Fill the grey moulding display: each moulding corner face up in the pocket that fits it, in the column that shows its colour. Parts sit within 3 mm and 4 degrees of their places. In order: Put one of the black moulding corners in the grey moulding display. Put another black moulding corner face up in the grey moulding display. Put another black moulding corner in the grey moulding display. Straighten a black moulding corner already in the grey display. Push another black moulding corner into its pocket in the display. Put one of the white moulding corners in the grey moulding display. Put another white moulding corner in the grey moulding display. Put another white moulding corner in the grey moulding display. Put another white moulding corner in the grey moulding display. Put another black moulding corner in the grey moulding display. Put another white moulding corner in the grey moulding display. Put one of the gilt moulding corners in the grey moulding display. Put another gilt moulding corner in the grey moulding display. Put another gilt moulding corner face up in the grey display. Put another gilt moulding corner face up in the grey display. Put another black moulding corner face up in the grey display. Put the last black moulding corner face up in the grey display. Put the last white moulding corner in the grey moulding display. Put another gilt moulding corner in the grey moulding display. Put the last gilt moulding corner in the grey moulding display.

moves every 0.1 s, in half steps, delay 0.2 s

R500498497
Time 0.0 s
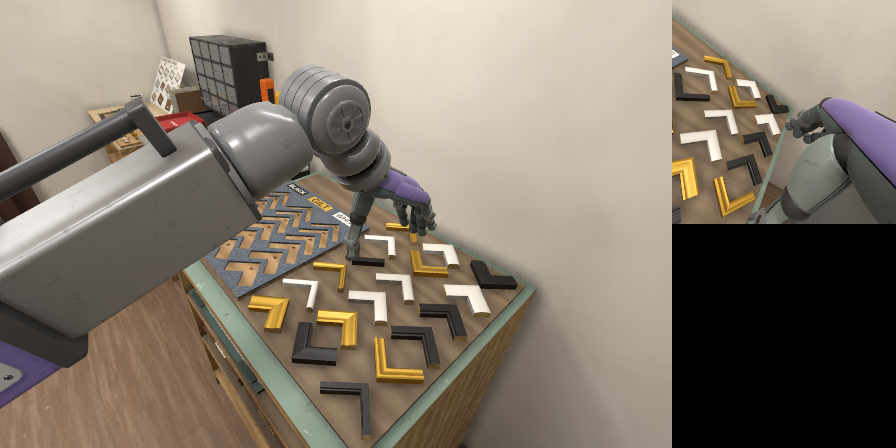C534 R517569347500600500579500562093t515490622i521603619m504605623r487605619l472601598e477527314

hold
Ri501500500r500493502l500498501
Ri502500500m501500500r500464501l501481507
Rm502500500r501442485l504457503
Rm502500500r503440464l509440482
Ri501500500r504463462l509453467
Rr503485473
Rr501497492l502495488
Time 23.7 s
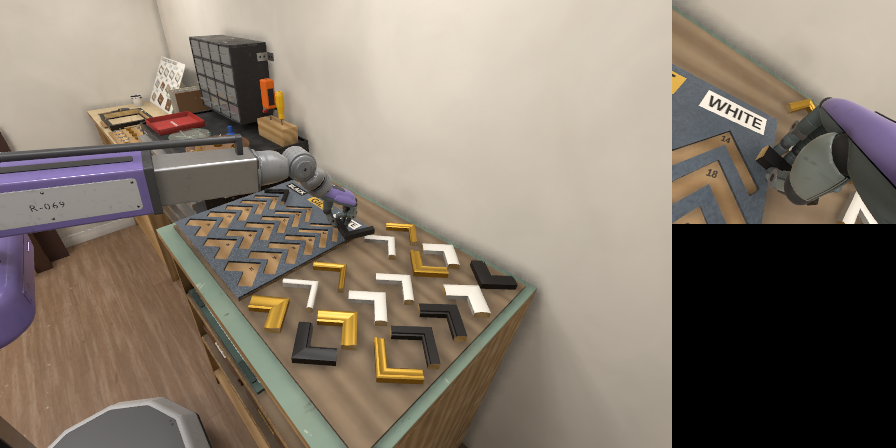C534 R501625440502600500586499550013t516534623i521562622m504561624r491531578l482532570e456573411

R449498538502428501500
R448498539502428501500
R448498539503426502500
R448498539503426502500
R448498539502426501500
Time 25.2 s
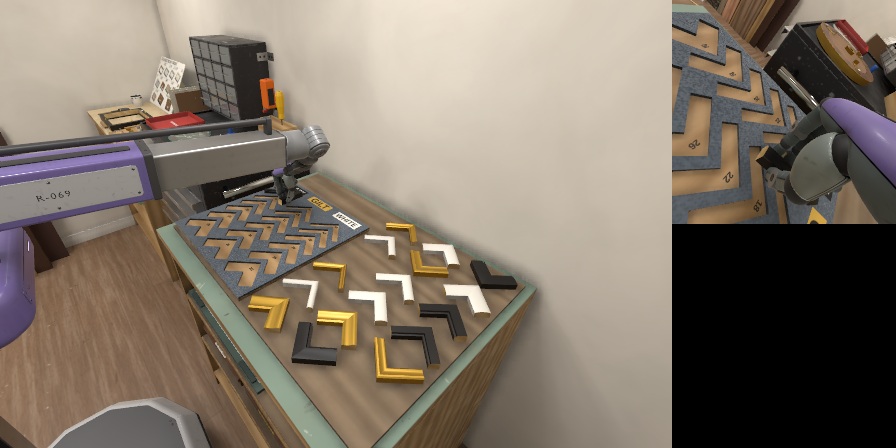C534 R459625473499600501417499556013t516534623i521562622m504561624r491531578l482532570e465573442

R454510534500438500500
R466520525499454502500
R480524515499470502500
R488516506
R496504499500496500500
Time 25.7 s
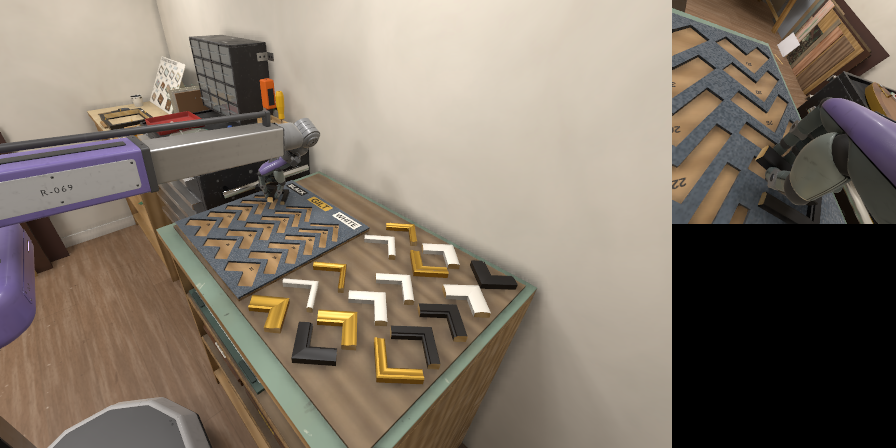C534 R448629482498600500400498506013t516534623i521562622m504561624r491531578l482532570e459576465

hold
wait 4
R501498496
hold
hold
R500496497
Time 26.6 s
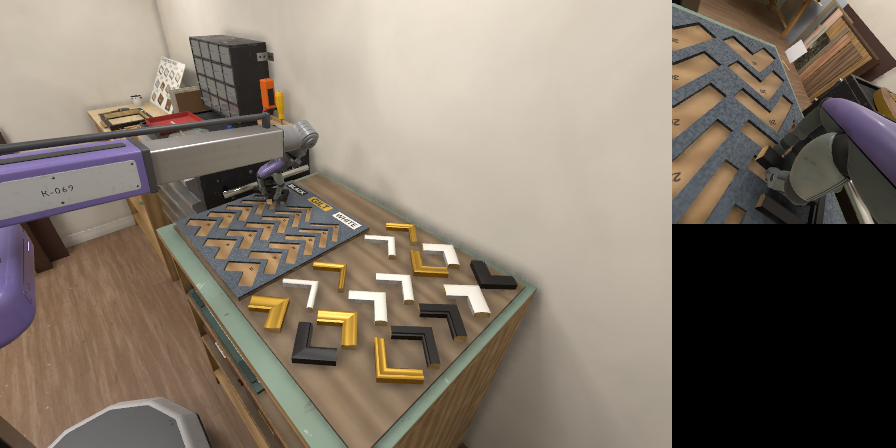C534 R447631483498600499400498502013t516534623i521562622m504561624r491531578l482532570e458578468

hold
R500500497503498500500
R500506497504496498500
R500508497504496498500
R500510497507496497500
R500510497
R500510497503498500500
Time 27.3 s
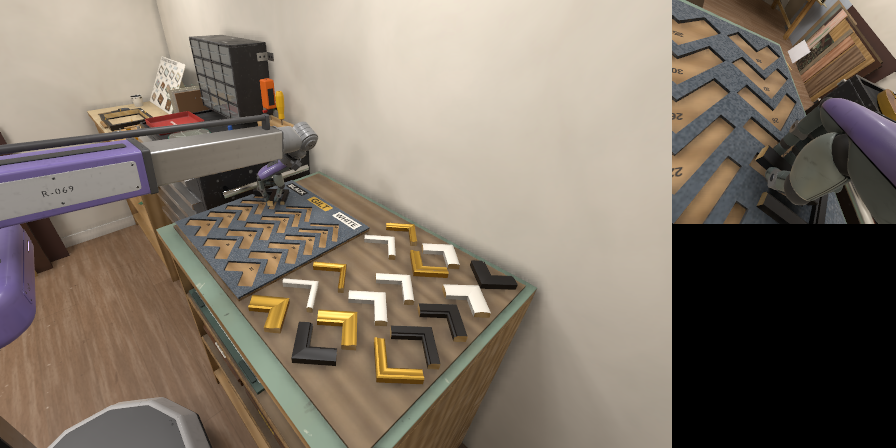C534 R447632483499600502400499500013t516534623i521562622m504561624r491531578l482532570e458579468

R500510497
R500508497
R500504497
hold
hold
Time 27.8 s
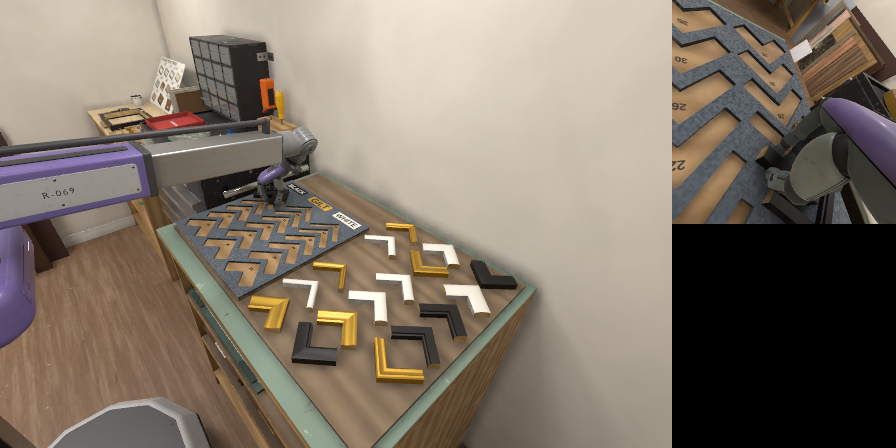C534 R447635483499600504400499498013t516534623i521562622m504561624r491531578l482532570e458582467

R498500499t499501500i500497500m500496499
Rt501500500i500499500m500499500
Rt500499500i500501500m500501500
Ri500501500
Rt500499500m500501500
Ri500502500m500501500
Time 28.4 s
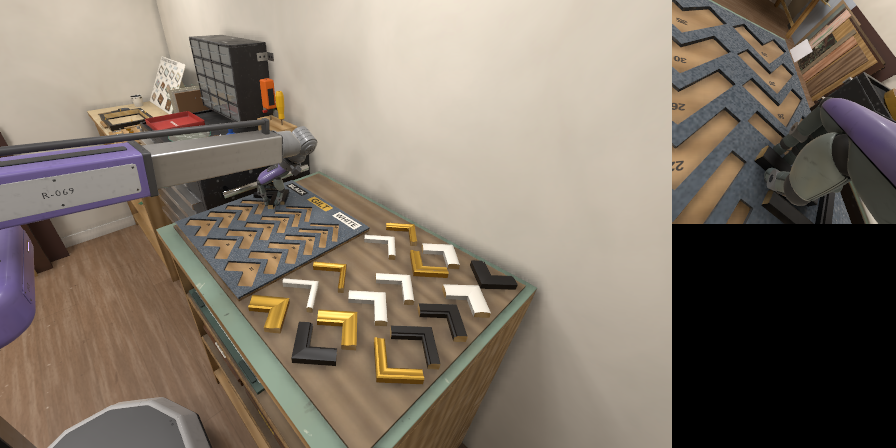C534 R447635483500600504400500498015t517533623i521564623m503562625r491531578l482532570e457582467

Rt500495500i500507500m499505500
Rt499494500i500504500m499506500
Rt499494499i500501499m499506499
Rt499495500i500497499
Rt500496500
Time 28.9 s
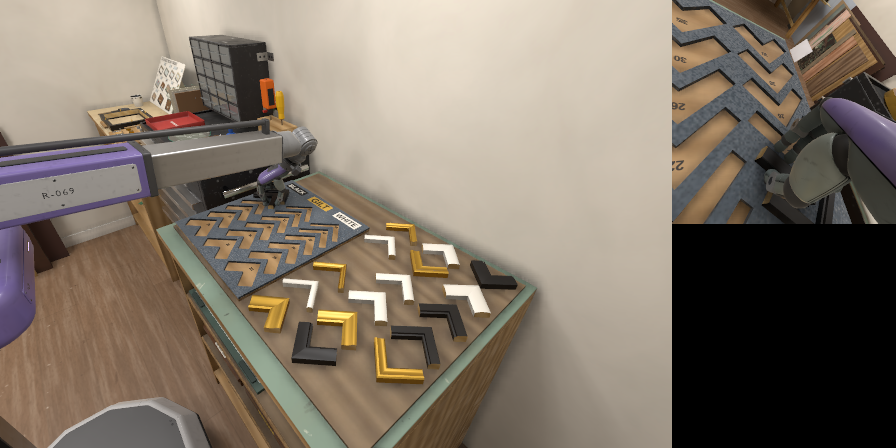C534 R447636483499600504400500498022t517530622i521569623m503566624r491531578l482532570e457582467

Rt499499500i502502501m504498499
Rt499500500i502501501m504499499
Rt500509498i502500500m503495498r500500498l501500499
Rt501518495i500493498m500491497r500499496l501499496
Rt502521493i499491498m500490497r500499497l501500497
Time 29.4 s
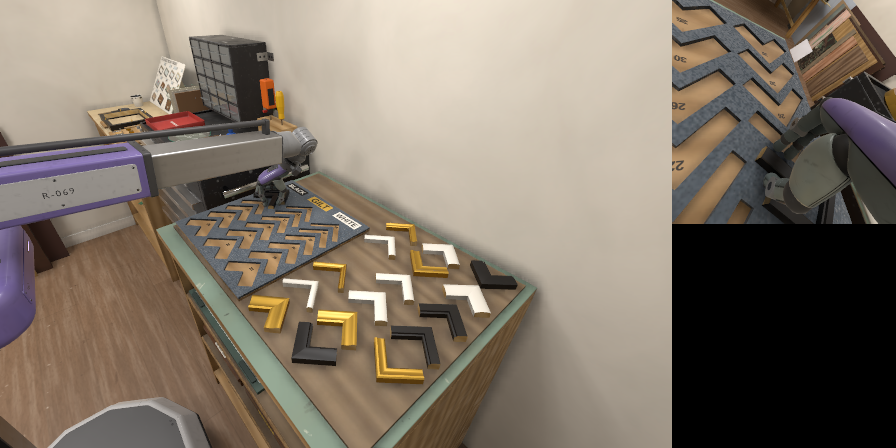C534 R447636483500600504400500498026t516527622i523568623m506568623r491531578l482532570e457582467

R499484494t501513495i499495499m500494498r500499497l501500498
R499464492t500503499i500501500m500501500r500500501l501500501
R515452471500516500500t499492501i501505500m500506501r500501502l500500503
R542452439500540500500t499488503i501506501m500507502l500500504
R565466411500558500500t499489502
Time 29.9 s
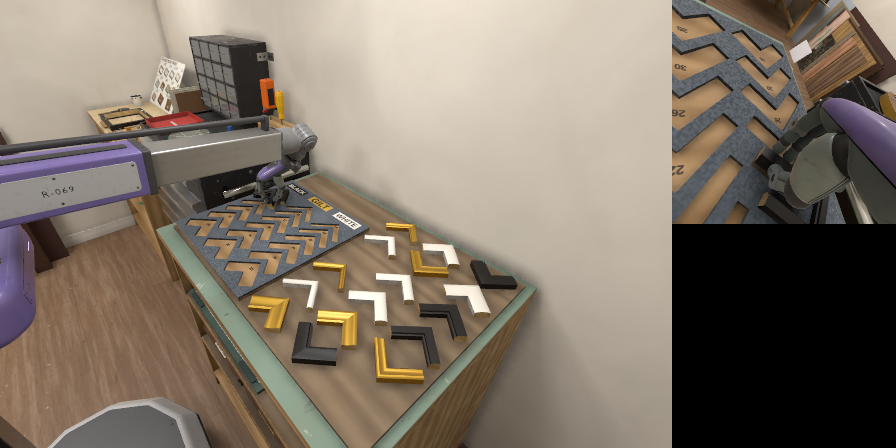C534 R447631482500600504400500500013t516537620i523565622m506564621r492531576l483532567e457579467

R574482398501566498500l500501502
R576492392501570498500m500501500l500501501
R573496392503570500500
R574498391502572501500
R576500392500570500500
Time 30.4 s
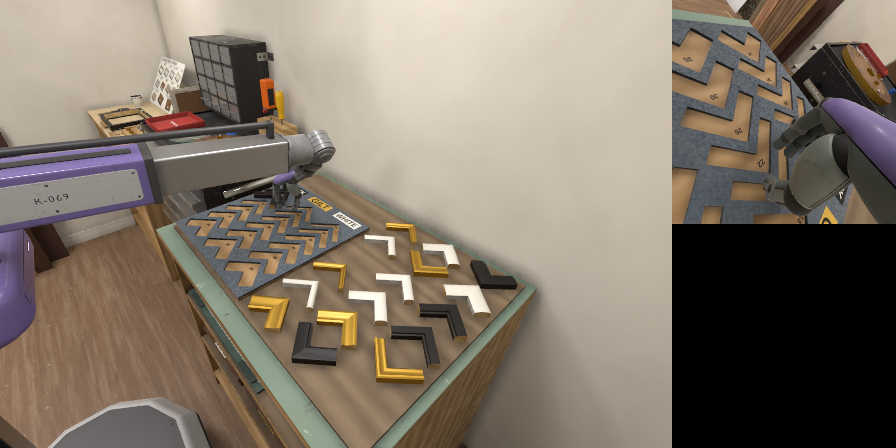C534 R466625457502600504416500554030t515525622i524570623m506570623r491532578l482532570e468573434

R574498393501570498500
R576498392501572498500
R574498393500570500500
R576498392500570500500
R576498392500570497500
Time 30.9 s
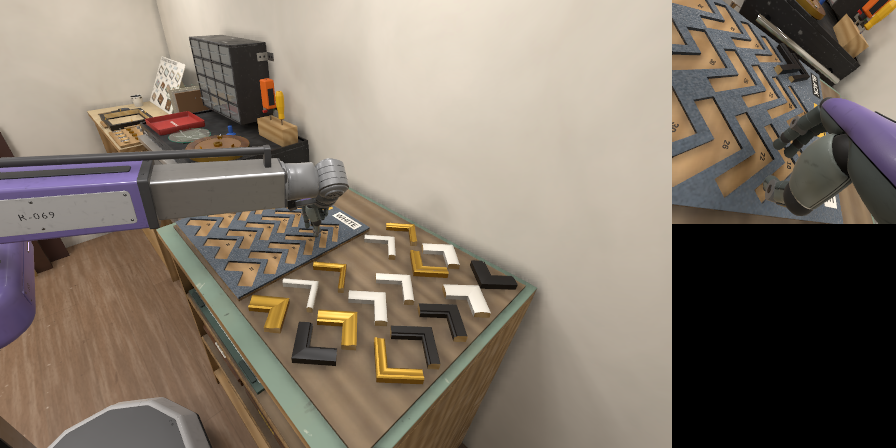C534 R486625429503600503468498595031t515525622i524570623m506570623r491532578l482532570e473573397

R576498392500572497500
R574500393500570500500
R577500393500572500500
R576498395500570500500
R577498393500572500500
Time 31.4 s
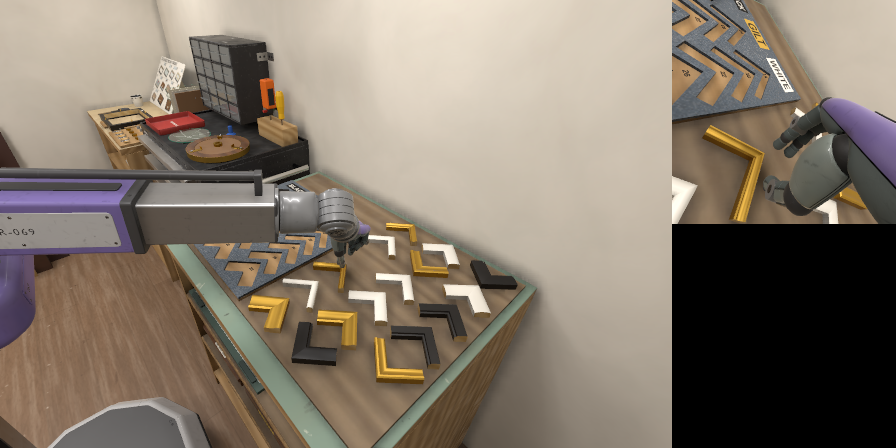C534 R507625399503600502533497594031t515525622i524570623m506570623r491532578l482532570e475574369

R576498395498570499500
R577498393498570499500
R576500395500572500500
R576500395500572500500
R574504398498568499500
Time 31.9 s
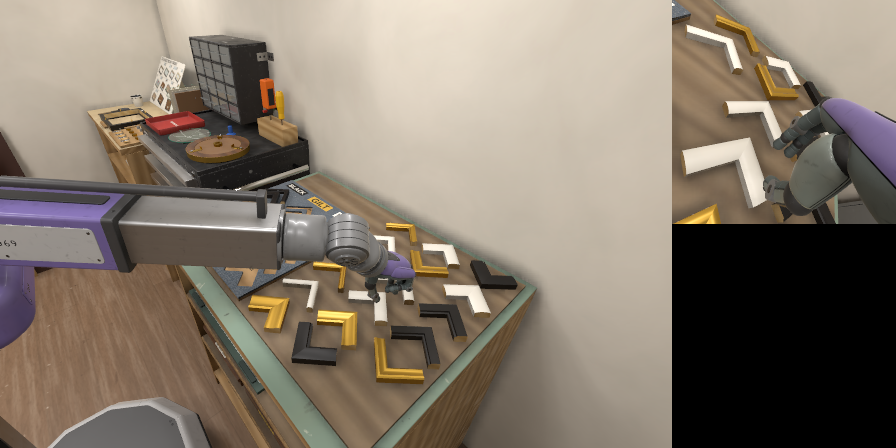C534 R528625371502600501584497554031t515525622i524570623m506570623r491532578l482532570e479574352

R570512407497562500500
R555522429497550500500
R535530454498532499500
R518526478498516499500
R505512493497506500500
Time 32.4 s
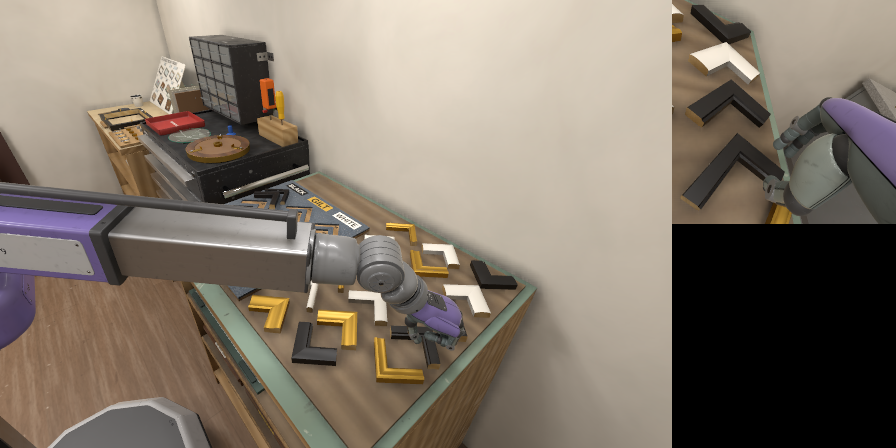C534 R545629347502600501600498501031t515525622i524570623m506570623r491532578l482532570e491576343

R499500502
hold
R499498502
hold
hold
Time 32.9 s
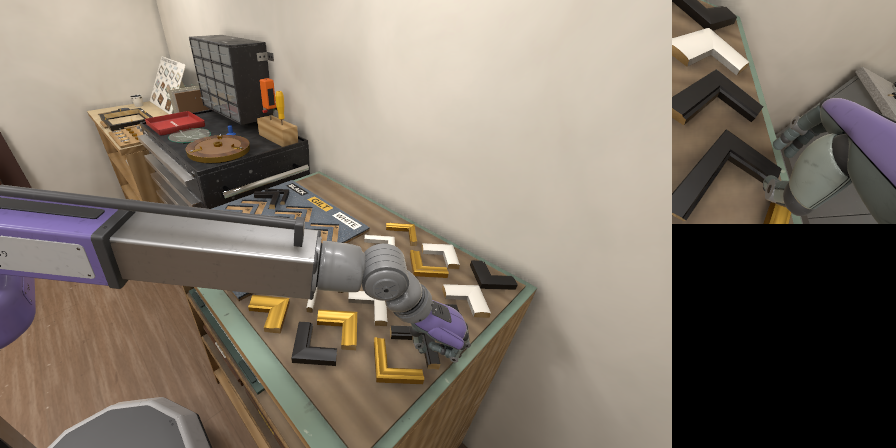C534 R547632345502600500600498497031t515525622i524570623m506570623r491532578l482532570e493579343

R498498503
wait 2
R498500499
R498508499
R500518500
R500522500
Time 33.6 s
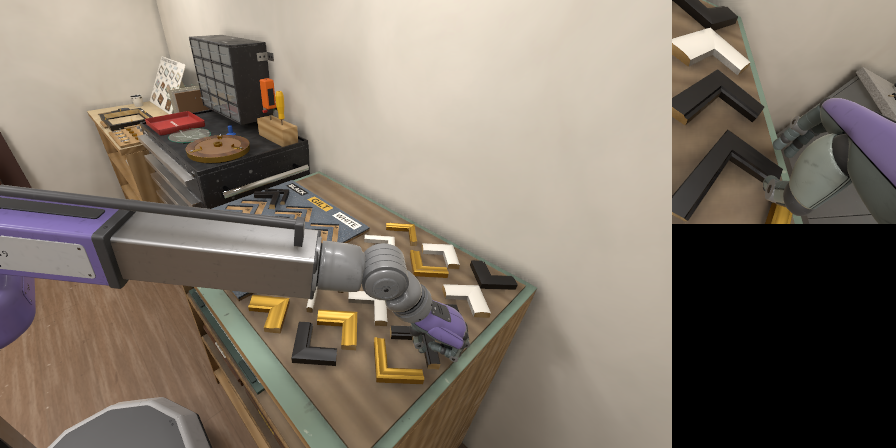C534 R547632345502600500600498497031t515525622i524570623m506570623r491532578l482532570e493579343

R497522500
R497518500
R497510500
R498504499
hold
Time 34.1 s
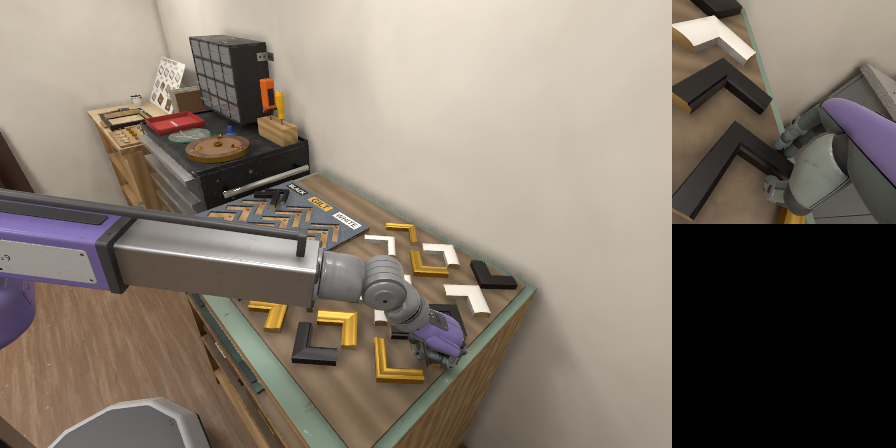C534 R547638345501600500600499497031t515525622i524570623m506570623r491532578l482532570e493584343

hold
hold
Rt501510501i498494500m498493501
hold
Rt501508500i498494500m498492500
Rt501506499i499493499m499492498
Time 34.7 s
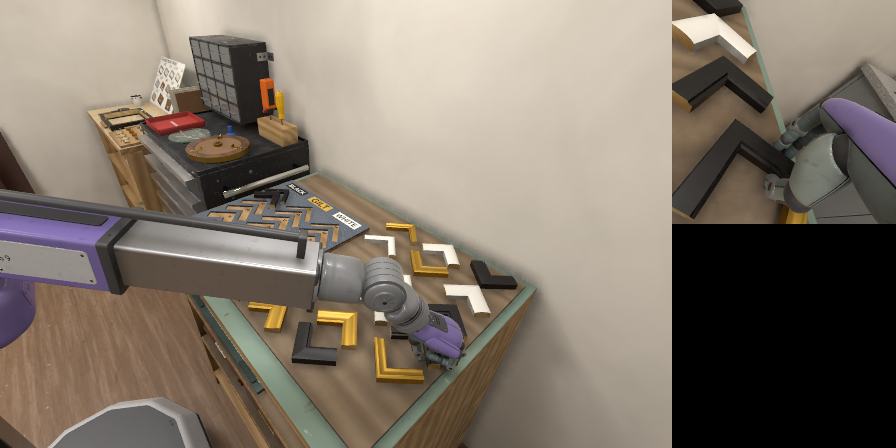C534 R547639345502600500600498497023t515529623i523567623m505567624r491532578l482532570e493585343

Rt501509497i499491498m500488496
Rt502512496i499490498m500487495
Rt502515495i499491498m501486494
Rt501518494
Rt501521493i499490497
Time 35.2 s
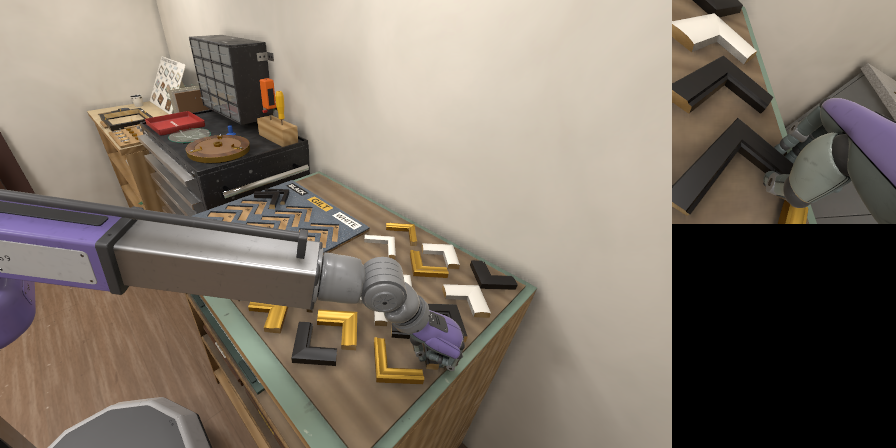C534 R547639345501600500600499497017t516529623i521562623m503561623r491532578l482532570e493585343

hold
hold
R499476502
R494452505
R472442529
R449442559
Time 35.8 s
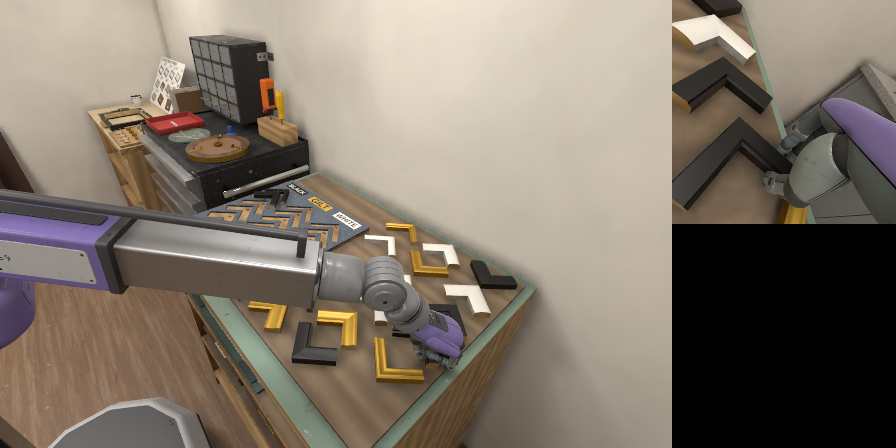C534 R547637345502600500600498497017t517529623i520562622m504560623r491532578l482532570e493583343

R430458583
R418478596500498500500
R414492599
R413498600
R415498601502498501500
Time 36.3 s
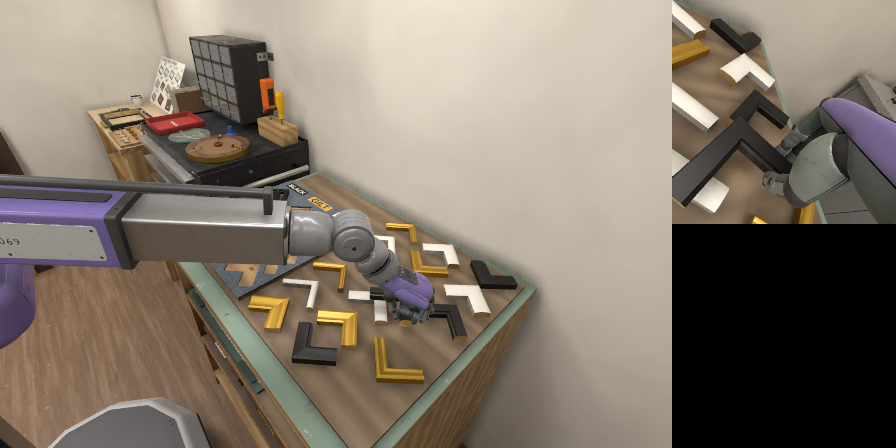C534 R533625362502600500600498497016t517529624i520562622m504560623r491532578l482532570e479574357

R415498601
R417500598
R416500600502498501500
R417498598
R415498601
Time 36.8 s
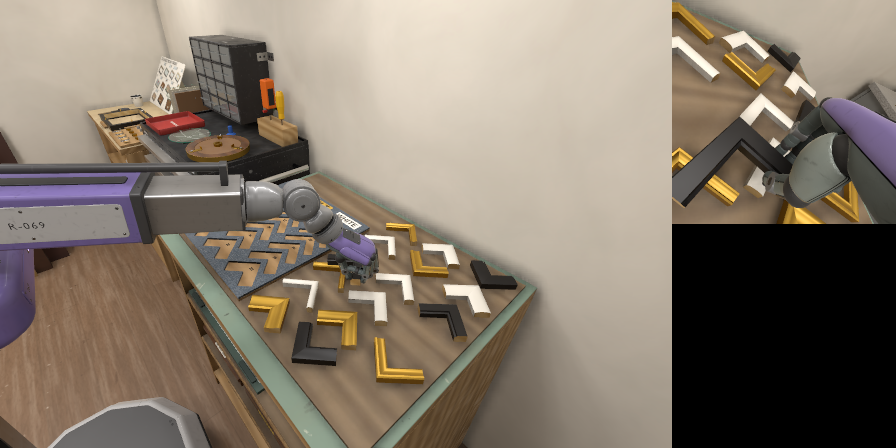C534 R510625389502600500600498498016t517529624i520562622m504560623r491532578l482532570e457573379

R415500601
R417500598502498501500
R417498598
R416498600500498503500
R416498600
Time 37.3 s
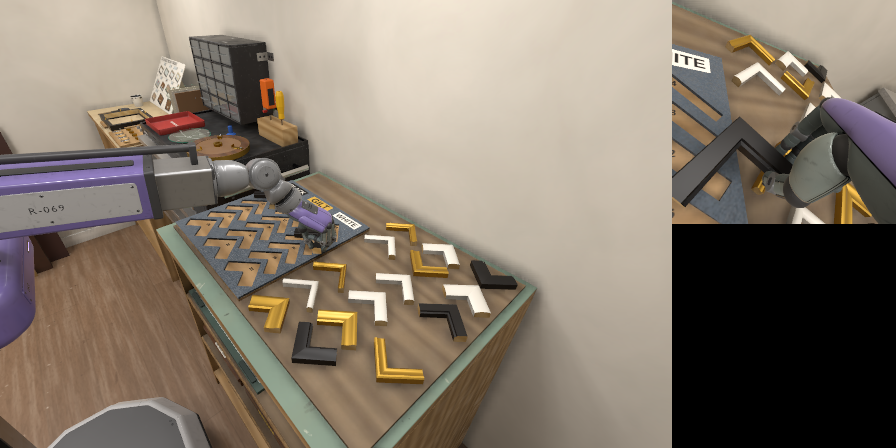C534 R487625416502600500600498499016t517529624i520562622m504560623r491532578l482532570e436573401

R417498598502498501500
R417498598
R416500600
R417500598500498503500
R418500596
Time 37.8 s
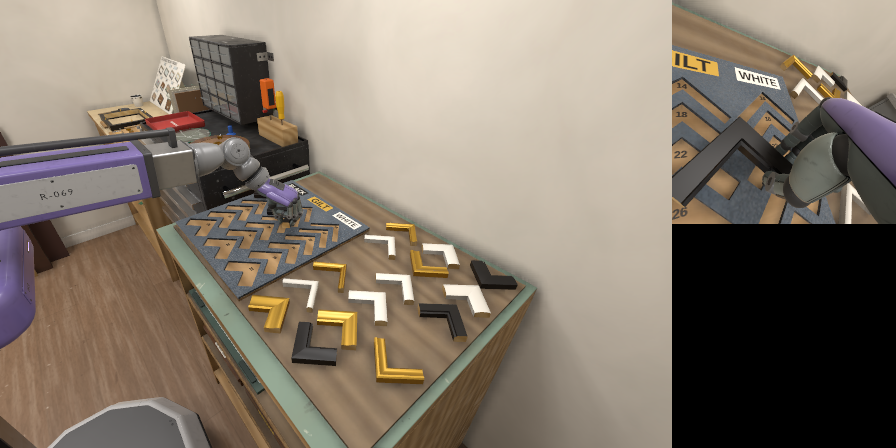C534 R464625444502600500600498500016t517529624i520562622m504560623r491532578l482532570e417573422

R420504593500498500500
R429512584
R449520559502498501500
R468524536
R487516515
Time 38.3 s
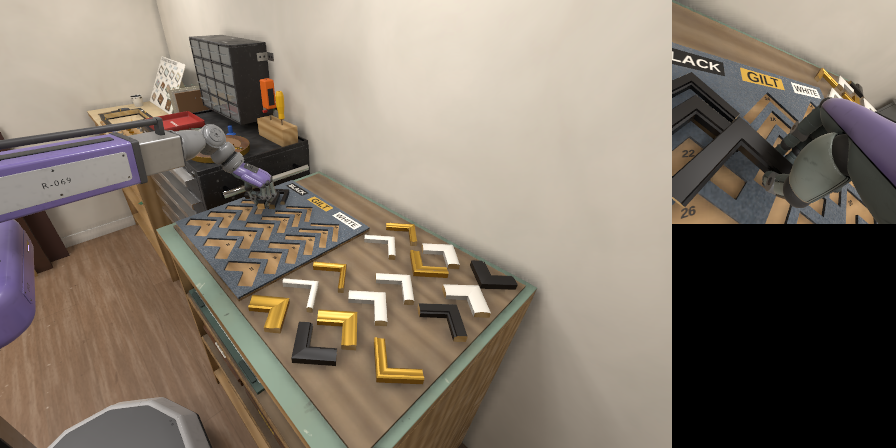C534 R442627469503600499600497501016t517529624i520562622m504559623r491532578l482532570e400574444

R498504503
hold
hold
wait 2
R502498494
hold
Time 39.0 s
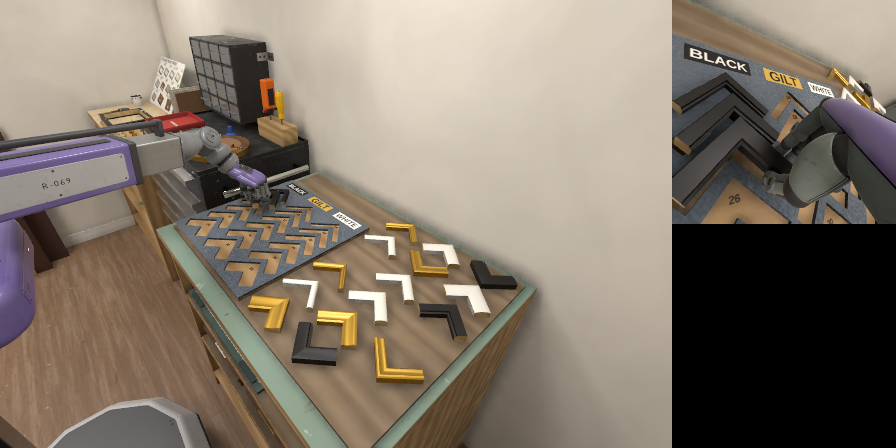C534 R438630474502600500600498502016t517529624i520562622m504559623r491532578l482532570e397577448

hold
hold
R502504497500498503500
R503510495501496508500
R503512495501494508500
R502510497503494507500
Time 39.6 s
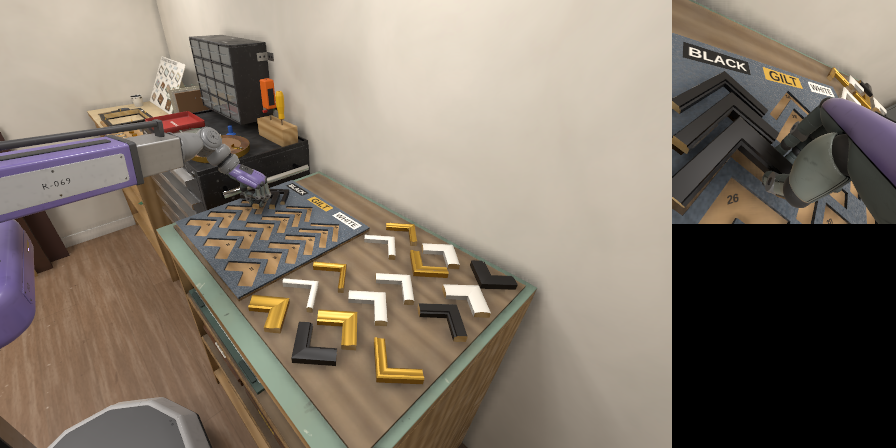C534 R438631474501600500600499503016t517529624i520562622m504559623r491532578l482532570e397577448

R501510498
R501510498
R500508497499500502500
R500506497
hold
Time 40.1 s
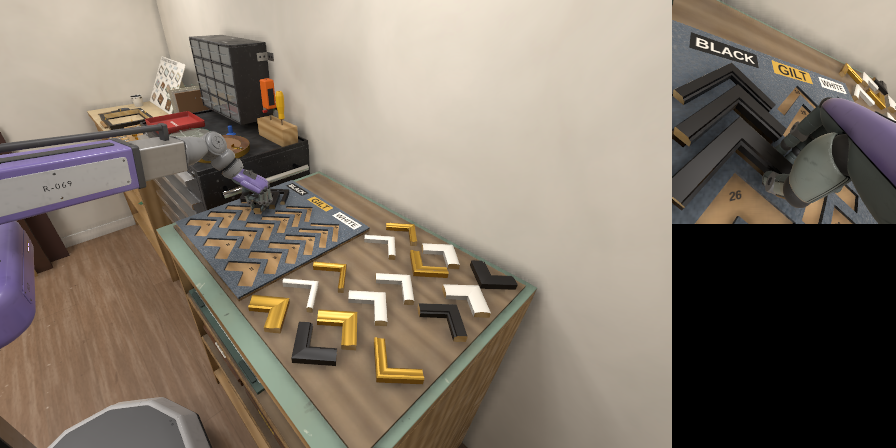C534 R439634474496600501600504506016t517529624i520562622m504559623r491532578l482532570e400579446

hold
hold
R500500497t499503499i501499500m500501500
R497500498t500501500i500501500m500501500r500500501
Rt500499500r500500499
Rr500500499
